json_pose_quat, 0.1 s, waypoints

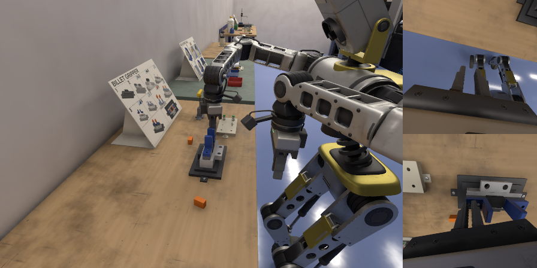R 438 -84 93, 0 0 -100, -11 99 0, 9. L 289 229 152, 0 0 -100, -17 -99 0, 21. Base. Camera 466 697 507, 1 -88 -48, -100 -2 0
{"right": {"position": [0.438, -0.084, 0.093], "rotation": [0.001, -0.055, 0.999, 0.001], "gripper": 0.009}, "left": {"position": [0.289, 0.229, 0.152], "rotation": [0.001, 0.996, -0.084, 0.001], "gripper": 0.021}, "base": [0.000, 0.000, 0.000]}

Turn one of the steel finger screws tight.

{"right": {"position": [0.438, -0.084, 0.092], "rotation": [0.001, 0.296, 0.955, 0.000], "gripper": 0.000}, "left": {"position": [0.290, 0.228, 0.152], "rotation": [0.003, 0.996, -0.087, -0.004]}}
